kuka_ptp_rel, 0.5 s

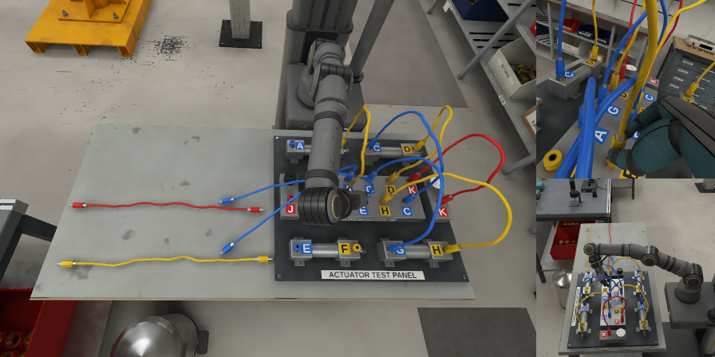R joints 9 58 -2 37 38 112 -81, 509 21 908, -47 2 -88, 6 100 -1, 3, tips 14 29 104, 13 50 105, 6 38 53. Torso joints 429. Base. Camera 758 -197 1482, -45 4 -89, -2 100 5

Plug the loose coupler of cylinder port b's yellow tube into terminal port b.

PTP_REL {A1 -0.05, A2 0.32, A3 0.05, A4 -0.56, A5 0.06, A6 0.14, A7 0.23}
GRIP(0.0)
SET_thumb({thumb_x 2.7, thumb_y 11.4, thumb_z -6.8})
SET_index({index_x 2.5, index_y -11.9, index_z -7.8})
